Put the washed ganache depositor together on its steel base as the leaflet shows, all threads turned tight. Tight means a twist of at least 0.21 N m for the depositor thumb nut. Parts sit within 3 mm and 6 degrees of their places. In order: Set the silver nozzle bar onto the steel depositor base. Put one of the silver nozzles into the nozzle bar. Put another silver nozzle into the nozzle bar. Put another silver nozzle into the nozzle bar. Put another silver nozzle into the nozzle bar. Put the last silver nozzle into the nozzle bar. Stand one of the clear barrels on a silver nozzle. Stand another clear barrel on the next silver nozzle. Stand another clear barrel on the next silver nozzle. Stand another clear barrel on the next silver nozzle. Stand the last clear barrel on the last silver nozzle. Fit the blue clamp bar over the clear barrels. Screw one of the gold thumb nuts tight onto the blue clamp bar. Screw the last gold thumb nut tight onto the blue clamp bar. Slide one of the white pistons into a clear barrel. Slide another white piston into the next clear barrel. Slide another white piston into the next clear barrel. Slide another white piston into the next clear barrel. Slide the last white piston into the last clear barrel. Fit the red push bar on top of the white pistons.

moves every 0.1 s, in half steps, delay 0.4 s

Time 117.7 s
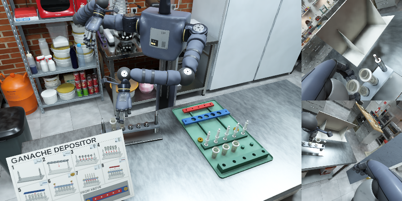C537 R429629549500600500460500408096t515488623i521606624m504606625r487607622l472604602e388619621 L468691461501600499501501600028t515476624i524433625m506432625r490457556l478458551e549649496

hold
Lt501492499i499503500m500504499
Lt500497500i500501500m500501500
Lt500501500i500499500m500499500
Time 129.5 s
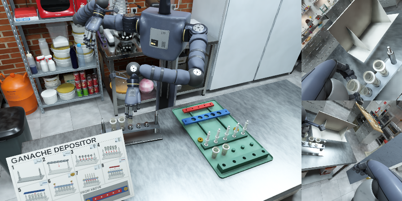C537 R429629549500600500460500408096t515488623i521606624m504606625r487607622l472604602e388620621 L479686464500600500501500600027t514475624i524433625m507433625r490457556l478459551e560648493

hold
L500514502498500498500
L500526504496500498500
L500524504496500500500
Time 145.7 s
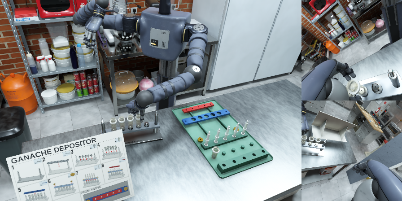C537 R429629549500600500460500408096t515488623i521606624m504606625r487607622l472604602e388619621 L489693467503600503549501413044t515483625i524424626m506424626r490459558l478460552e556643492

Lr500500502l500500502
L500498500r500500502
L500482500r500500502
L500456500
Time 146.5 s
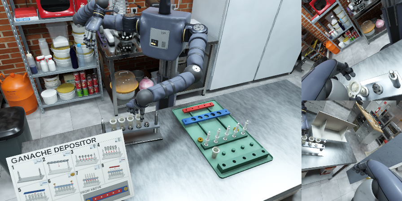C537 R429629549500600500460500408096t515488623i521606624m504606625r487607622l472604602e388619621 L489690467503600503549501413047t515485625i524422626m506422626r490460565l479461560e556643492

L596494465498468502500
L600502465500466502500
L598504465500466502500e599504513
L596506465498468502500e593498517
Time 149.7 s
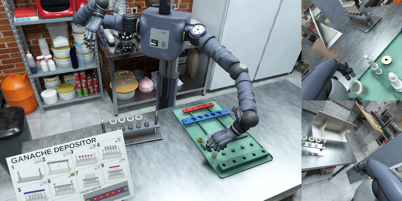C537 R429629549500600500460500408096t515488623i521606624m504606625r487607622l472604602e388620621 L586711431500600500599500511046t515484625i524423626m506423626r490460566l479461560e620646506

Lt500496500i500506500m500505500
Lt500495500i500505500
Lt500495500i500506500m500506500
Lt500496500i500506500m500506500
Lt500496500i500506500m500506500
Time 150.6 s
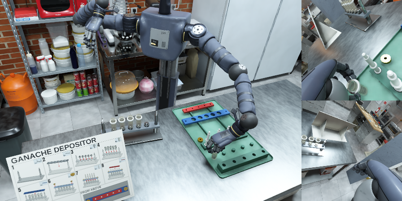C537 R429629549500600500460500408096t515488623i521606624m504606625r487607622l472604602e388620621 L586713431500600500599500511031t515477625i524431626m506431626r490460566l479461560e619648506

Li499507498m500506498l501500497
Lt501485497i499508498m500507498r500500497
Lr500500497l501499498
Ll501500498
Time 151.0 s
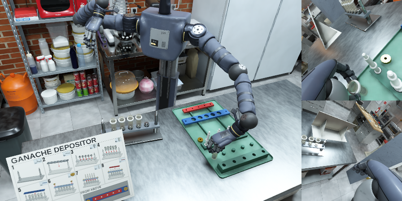C537 R429629549500600500460500408096t515488623i521606624m504606625r487607622l472604602e388620621 L586713431500600500599500511029t515477624i524433626m506433625r490460566l479461559e619648506

Lr500500497l500500498
hold
L500494500r500499497l500500498
L500470500
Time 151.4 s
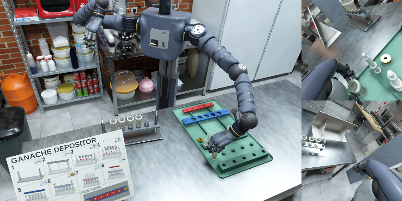C537 R429629549500600500460500408096t515488623i521606624m504606625r487607622l472604602e388620621 L586713431500600500599500511027t515476624i524434626m506433625r490460562l479460556e619648506

L500440500l500499498
L502416500
L498400502500502500500r500499499
L490396506502504500500
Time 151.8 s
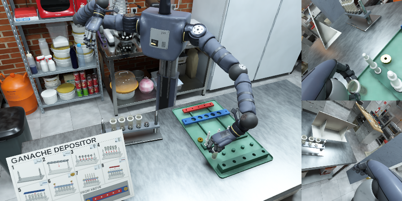C537 R429629549500600500460500408096t515488623i521606624m504606625r487607622l472604602e388620621 L586712431500600500599500511027t515476624i524434626m506433625r490460558l479460553e619647506

L475400511502510500500r499499499l500499499e506462496
L451418522500520500500
L428438531500528500500
L416460538500532500500t502485497r500499499
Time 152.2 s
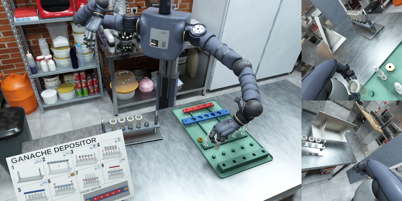C537 R429629549500600500460500408096t515488623i521606624m504606625r487607622l472604602e388620621 L585693431500600499600500510027t515476624i524434626m506433625r490459557l478459552e624641507

L410474540502534500500
L408480542502536500500
L408480542500538502500e461500474
L408482542500536502500e459496474
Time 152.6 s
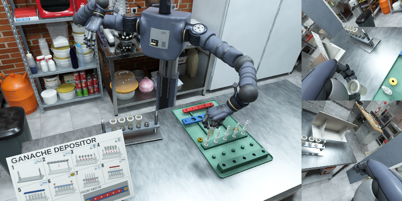C537 R429629549500600500460500408096t515488623i521606624m504606625r487607622l472604602e388619621 L573676437500600499600500493027t515476624i524434626m506433625r490458556l478458551e623635505

L408482542502536500500
L408482542500536500500
L410482542500536500500
L410486542502536500500
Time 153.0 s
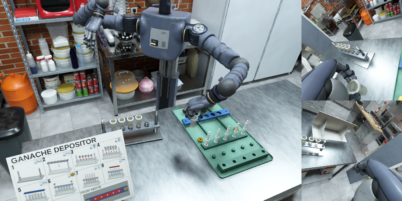C537 R429629549500600500460500408096t515488623i521606624m504606625r487607622l472604602e388619621 L553672446500600499594500466027t515476625i524434626m506433625r490457556l478458551e616636501

L408488542502536500500
L408492542500536500500
L408496542500536502500e421494482
L408504542500534502500e419494486
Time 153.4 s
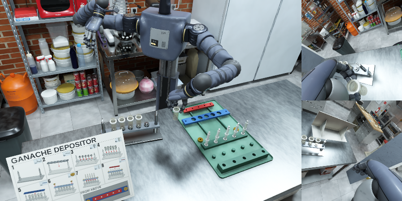C537 R429629549500600500460500408096t515488623i521606624m504606625r487607622l472604602e388620621 L533668455500600500581500442027t515476625i524434626m506433625r490457556l478458551e604636494

L414518540500532500500
L439550529500524500500
L465578514500514500500
L488580505
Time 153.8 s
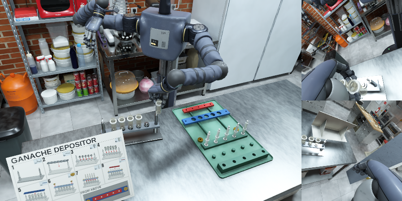C537 R429629549500600500460500408096t515488623i521606624m504606625r487607622l472604602e388619621 L512667464500600500562500421027t515476625i524434626m506433625r490457556l478458551e586636490

L500562502
L502534500
hold
hold
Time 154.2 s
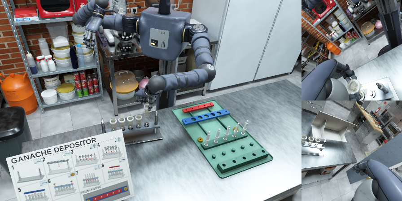C537 R429629549500600500460500408096t515488623i521606624m504606625r487607622l472604602e388620621 L500679470501600500549500413027t515476625i524434626m506433625r490457556l478458551e573640489

hold
L500512500
L500526500502500498500
L500524500
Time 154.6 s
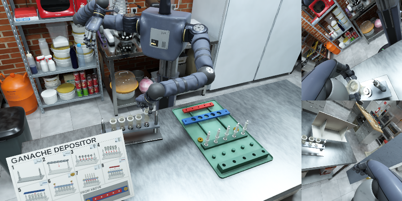C537 R429629549500600500460500408096t515488623i521606624m504606625r487607622l472604602e388620621 L500686470500600500549500413027t515476625i524434626m506433625r490457556l478458551e572644490

L500514500
L500512502
L502512502e500498498
L502512500
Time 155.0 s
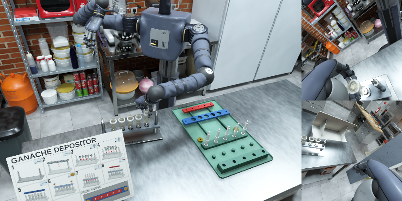C537 R429629549500600500460500408096t515488623i521606624m504606625r487607622l472604602e388620621 L500689470501600501549501413027t515476625i524434626m506433625r490457556l478458551e572645491

L502510498500500500500
L500508500
hold
hold
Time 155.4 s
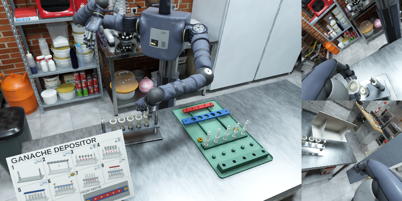C537 R429629549500600500460500408096t515488623i521606624m504606625r487607622l472604602e388620621 L500692470501600501549501413027t515476625i524434626m506433625r490457556l478458551e571646491

hold
Lt501489497i499506498m500505498
Lt500496499i500502499m500502499
L500500500t500501500i500499500m500499500
Lt500502500i500498500m500498500
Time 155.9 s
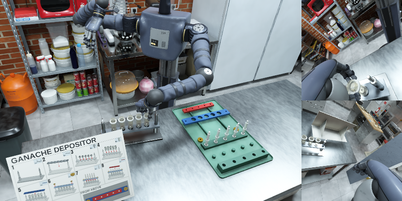C537 R429629549500600500460500408096t515488623i521606624m504606625r487607622l472604602e388619621 L500693470501600501549501413027t515476625i524434626m506433625r490457556l478458551e571646491

Lt500503500i500497500m500497500
Lt500504500i500496500m500496500
Lt500507500i500490500m500491500r500500503l500501504
Lt500505500i499492500r500501503l500501503
Lr500502507l501502506
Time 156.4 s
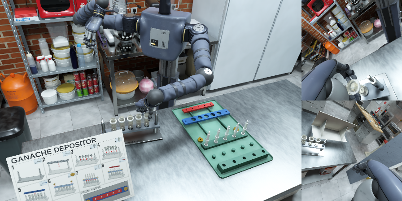C537 R429629549500600500460500408096t515488623i521606624m504606625r487607622l472604602e388619621 L500693470501600501549501413031t515478625i525432626m507432625r490457556l478458551e571646491

Lr500501503l501501503
Lr500500502l500500503
Lr500500502l500500502
L500494500
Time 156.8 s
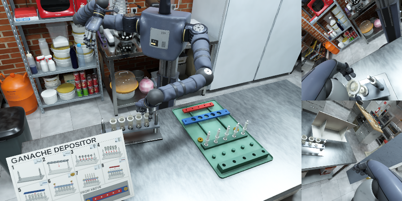C537 R429629549500600500460500408096t515488623i521606624m504606625r487607622l472604602e388619621 L500693470501600501549501413046t515484625i524423626m507423625r490458558l478459553e571646491

L500468500r500500502
L500440500r500500502l501500501
L502428500r500500502
L502434502
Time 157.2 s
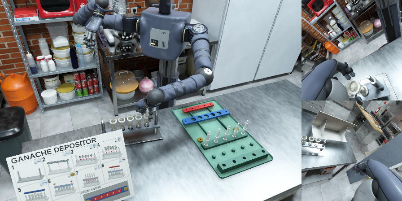C537 R429629549500600500460500408096t515488623i521606624m504606625r487607622l472604602e388619621 L500693470501600501549501413048t515485625i524422625m507422625r490459563l478460558e571646491

L500460502r500501501
L500486500
hold
hold
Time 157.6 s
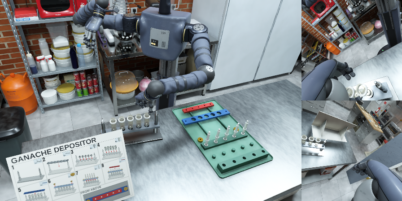C537 R429629549500600500460500408096t515488623i521606624m504606625r487607622l472604602e388619621 L500680470501600501549500413048t515485625i524422625m507422625r490459565l479461559e572642490

hold
Le502492498
Le504478494
Le506468492
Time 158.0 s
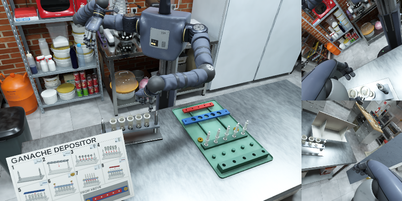C537 R429629549500600500460500408096t515488623i521606624m504606625r487607622l472604602e388619621 L500677470501600501549501413048t515485625i524422625m507422625r490460566l479461559e572640489

L500500500e506462492
Le508460494
Le504458494
Le502460496
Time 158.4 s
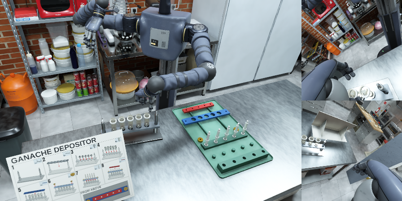C537 R429629549500600500460500408096t515488623i521606624m504606625r487607622l472604602e388619621 L500677470501600501549500413048t515485625i524422625m507422625r490460566l479461559e572638489

Le502460498
Le498466498
hold
hold
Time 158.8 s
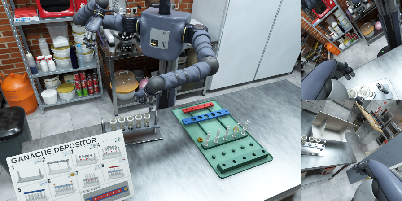C537 R429629549500600500460500408096t515488623i521606624m504606625r487607622l472604602e388620621 L500677470501600501549500413048t515485625i524422625m507422625r490460566l479461559e574629488

hold
hold
L526500509500502500500t500501500i500499500m500499500
L555500521t500502500i500497500m500497500
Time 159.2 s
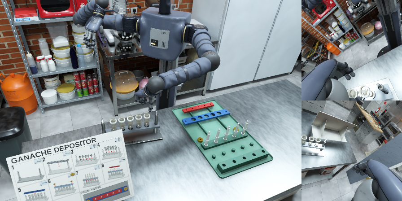C537 R429629549500600500460500408096t515488623i521606624m504606625r487607622l472604602e388619621 L500677470501600501549500413048t515485625i524422625m507422625r490460566l479461559e574622487

L579498528500504502500
L591500532500504502500t500503500i500497500m500497500e597494515
L594502535500504502500e599494523
L594504535500506500500e595498529
L594510535500506500500e591502532
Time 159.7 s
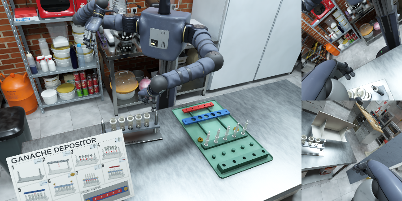C537 R428629549500600500460500408096t515488623i521606624m504606625r487607622l472604602e388620621 L505677472501600501548500412050t515485625i524421625m507421625r490460566l479461559e580623488

L594514537500506500500e586502538
L594516535
L594518535502504498500
L594520535502506498500
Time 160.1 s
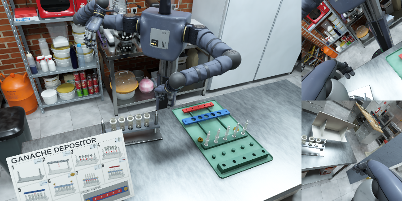C537 R429629549500600500460500408096t515488623i521606624m504606625r487607622l472604602e388620621 L526678479500600500545500411055t515488625i524418625m507418625r490460566l479461559e602622492

L594520535500506500500
L592518535500504500500
L592518535502506498500
L594518535502506498500
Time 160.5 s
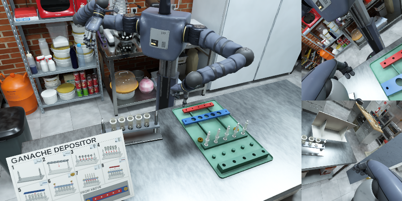C537 R429629549500600500460500408096t515488623i521606624m504606625r487607622l472604602e388620621 L547681487500600500542500409055t515488625i524418625m507418625r490460566l479461559e620623502

L592522535500504500500
L587532532500504500500
L577546530500504498500
L551568519500504498500
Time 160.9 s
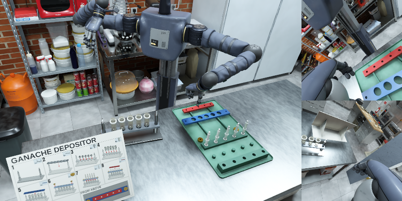C537 R429629549500600500460500408096t515488623i521606624m504606625r487607622l472604602e388620621 L568685495500600500538500407055t515488625i524418625m507418625r490460566l479461559e635624515

L524582507
L506576500
L500558498
L500532500
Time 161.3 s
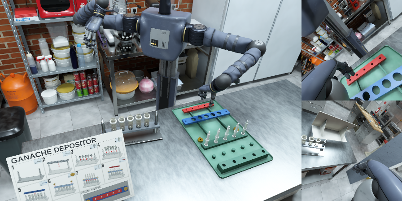C537 R429629549500600500460500408096t515488623i521606624m504606625r487607622l472604602e388620621 L587693502500600500535500406055t515488625i524418625m507418625r490460566l479461559e645624529

hold
hold
hold
L498520500
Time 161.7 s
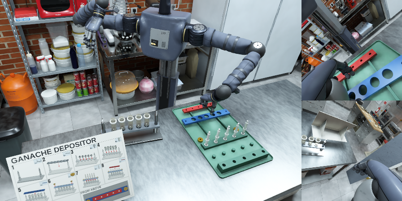C537 R429629549500600500460500408096t515488623i521606624m504606625r487607622l472604602e388620621 L590709503500600500534500406055t515488625i524418625m507418625r490460566l479461559e644626527

L500538500
L500542500
L500538500t500498500m500501500e489502481
L500528502t501494500i500503500m500503500r500500499e489504485
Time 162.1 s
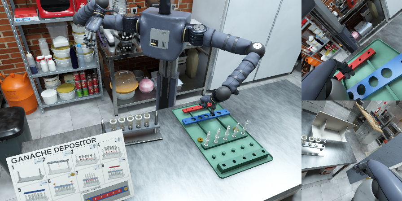C537 R429629549500600500460500408096t515488623i521606624m504606625r487607622l472604602e388620621 L590710503500600500534500406055t515488625i524418625m507418625r490460566l479461559e644626527

L500518500t500499500i500501500m499500500r500499500e494502492
L500510502i500501500m500501500e496504496
L500502500r500500501
hold
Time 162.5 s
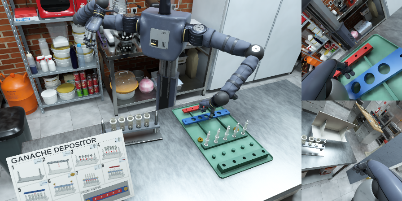C537 R429629549500600500460500408096t515488623i521606624m504606625r487607622l472604602e388620621 L590719503500600500534500406055t515488625i524418625m507418625r490460566l479461559e641628523

Lt500496500i500504500m500504500
Lt500495500i500505500m500505500
Lt500495500i500505500m500505500
Lt500495500i500505500m500505500
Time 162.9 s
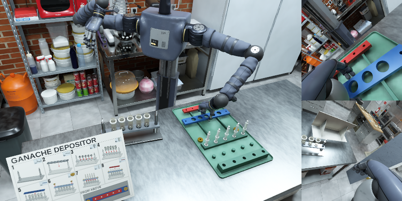C537 R429629549500600500460500408096t515488623i521606624m504606625r487607622l472604602e388620621 L590721503500600500534500406052t515486625i524420625m506420625r490460566l479461559e641628522

Lt500499500i500505500m500505500
Li500501500m500501500
Lt501488498i499505499m500505498r500500498l500500499
Lt502476495i499509498m499509497r500500497l500500497
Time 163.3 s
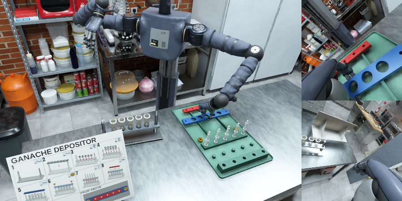C537 R429629549500600500460500408096t515488623i521606624m504606625r487607622l472604602e388620621 L590721503500600500534500406043t515483625i524424626m506424625r490460566l479461559e641628522

Lt503470492i499513497m499513496r500500497
Lr500500497l501500498
Lt502471491i499515496m500515495r500500497l501499498
Lr500500497l501499498
Lr500500497l500500498
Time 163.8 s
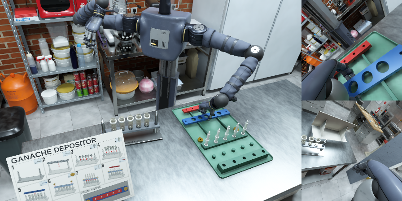C537 R429629549500600500460500408096t515488623i521606624m504606625r487607622l472604602e388620621 L590721503500600500534500406039t515481624i523427625m506427625r490460565l479460558e641628522

L500496500r500500497l500500498
L500476500
L500452500t503471492r500499498l500499498
L500432500
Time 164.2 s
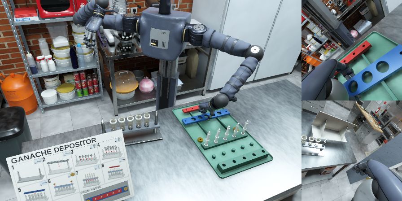C537 R429629549500600500460500408096t515488623i521606624m504606625r487607622l472604602e388620621 L590721503500600500534500406038t515480624i524427625m507427625r490460561l479460555e641628522

L500420502
L500416502i498515497r499499499l500499499
L500418500
L500428498
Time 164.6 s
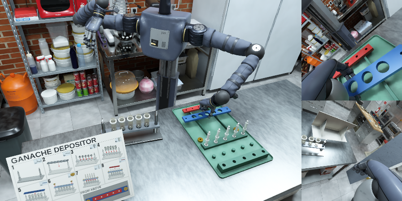C537 R429629549500600500460500408096t515488623i521606624m504606625r487607622l472604602e388620621 L590714503500600500534500406038t515480624i524427625m507427625r490460558l479459552e642627524

L500444498r500499499
L500470500
hold
hold
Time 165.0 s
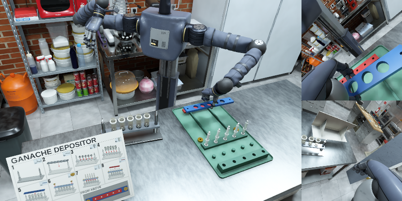C537 R429629549500600500460500408096t515488623i521606624m504606625r487607622l472604602e388620621 L590696503500600499534499406038t515480624i524427625m507427625r490459557l478458551e646624531

hold
L500498500
L498496500500498500500
L486492495500484500500
L474488493500470500500
